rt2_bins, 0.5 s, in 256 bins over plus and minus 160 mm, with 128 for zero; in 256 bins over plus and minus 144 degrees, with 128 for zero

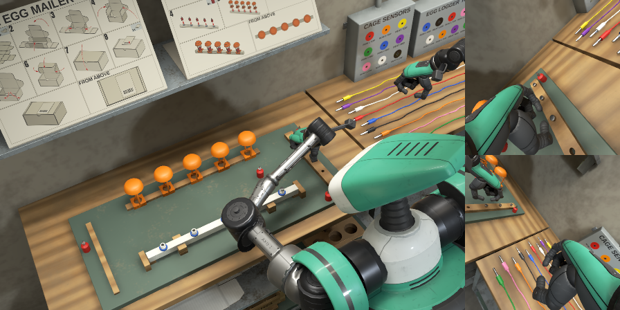R 496 -421 181, 1 1 -100, 93 38 1, 10, tips 17 30 106, 18 65 108, 6 44 74, -10 40 66, -21 39 60. L 573 -95 55, 0 1 -100, -98 19 0, 10, tips 18 -29 106, 17 -65 108, 7 -44 74, -10 -40 66, -22 -39 59. Base. Camera -400 635 1306, 63 -31 -71, -51 -86 -9

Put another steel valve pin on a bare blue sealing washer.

0 128 128 128 128 128 128 229 128 128 128 128 128 128 128 128 128 128 128 128 128 128 128 127 125 121 128 128 128 229 128 128 128 128 129 128 128 128 128 128 128 128 128 128 128 128 128 128
